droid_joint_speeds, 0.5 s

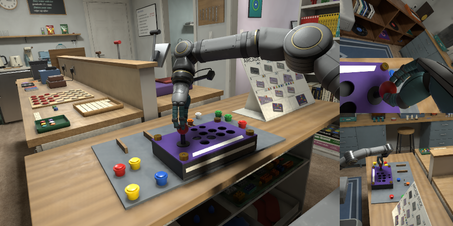R joints 13 51 49 58 0 92 -102, 488 180 131, 0 1 -100, -61 79 1, 23, tips 14 21 104, 20 56 106, 6 57 105. Torso joints 447. Base. Camera 1 498 358, 82 -47 -31, -51 -86 -6

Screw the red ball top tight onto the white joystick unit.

[0.39, -0.56, -0.04, 0.87, 0.40, -1.01, 0.72, 0.90, 0.000, 0.000, 0.000, 0.000, 0.000, 0.000, 0.000, -0.002, 0.000, 0.000, 0.000, 0.000, 0.000]
